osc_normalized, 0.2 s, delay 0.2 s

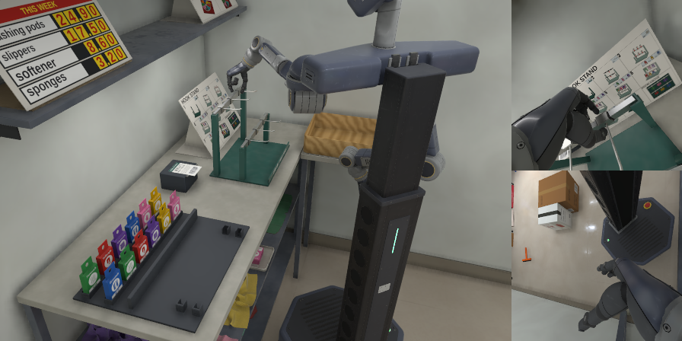R 147 -229 -22, -10 -90 -43, -49 42 -76, 96, tips 15 -12 123, 21 106 124, 4 106 125, -13 107 122, -28 104 102. L 725 197 290, -1 1 -100, -65 -76 0, 18, tips 15 -24 124, 15 -70 125, 7 -44 69, -10 -41 62, -22 -39 56. Base. Camera -965 815 944, 79 -33 -51, -38 -92 1

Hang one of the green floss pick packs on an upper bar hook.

[0.000, 0.000, 0.000, 0.000, 0.000, 0.000, -1.00, 0.000, 0.000, 0.000, 0.000, 0.000, 0.000, 0.000, 0.000, 0.000, 0.000, 0.000, 0.000, 0.000, 0.000, 0.000, -0.008, 0.010, 0.091, 0.000, 0.000, 0.000, 0.66, 0.000, 0.000, 0.000, 0.000, 0.000, 0.000, 0.000, -0.003, 0.008, 0.000, 0.000, 0.007, -0.001, 0.001, 0.008, 0.000, 0.000, 0.000]
